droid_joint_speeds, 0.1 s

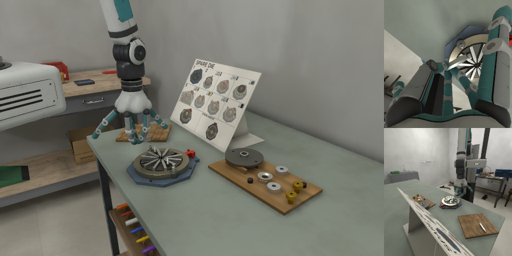R joints -4 38 126 5 17 120, 450 38 86, -3 2 -100, -51 -86 -1, 5, tips 0 -9 146, 107 -35 135, 7 10 147, -7 9 148, -110 -36 131. Torso joints 856. Base. Camera -108 -552 433, 76 53 -37, 56 -83 -3

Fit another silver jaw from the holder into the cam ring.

[0.45, 0.05, 0.22, 0.31, -0.23, -0.28, 1.00, 0.000, 0.000, 0.000, 0.000, 0.000, 0.000, 0.000, 0.000, 0.000, 0.000, 0.000, 0.000, 0.000, 0.000, 0.000, 0.000, 0.000, 0.000, 0.00]
